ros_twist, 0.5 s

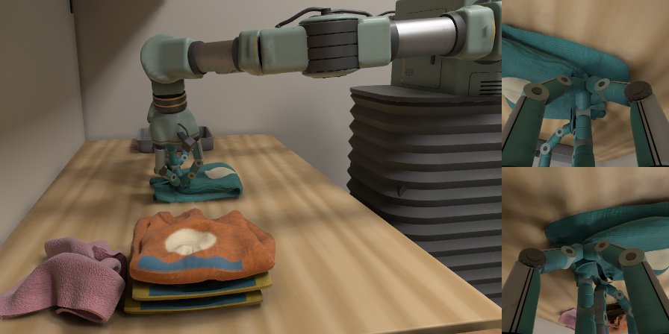R 648 -57 46, -6 26 -96, -71 67 22, 0, tips 0 -9 143, 6 0 142, -8 5 143. L 641 59 44, -7 -26 -96, 70 67 -23, 1, tips 0 9 144, 7 -6 144, -5 -6 143. Base. Camera 667 963 289, -18 -95 -24, -98 19 0

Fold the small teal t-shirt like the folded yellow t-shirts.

right_twist: {linear: {x: 0.002, y: 0.000, z: -0.002}, angular: {x: -0.01, y: -0.01, z: 0.00}}
right_gripper: {position: 0.015}
right_thumb: {thumb_x: 0.000, thumb_y: 0.000, thumb_z: 0.000}
right_index: {index_x: 0.000, index_y: 0.000, index_z: 0.000}
right_middle: {middle_x: 0.000, middle_y: 0.000, middle_z: 0.000}
left_twist: {linear: {x: 0.003, y: 0.000, z: -0.003}, angular: {x: 0.02, y: -0.01, z: 0.00}}
left_gripper: {position: 0.017}
left_thumb: {thumb_x: 0.000, thumb_y: 0.000, thumb_z: 0.000}
left_index: {index_x: 0.000, index_y: 0.000, index_z: 0.000}
left_middle: {middle_x: 0.000, middle_y: 0.000, middle_z: 0.000}
cmd_vel: {linear: {x: 0.000, y: 0.000}, angular: {z: 0.000}}
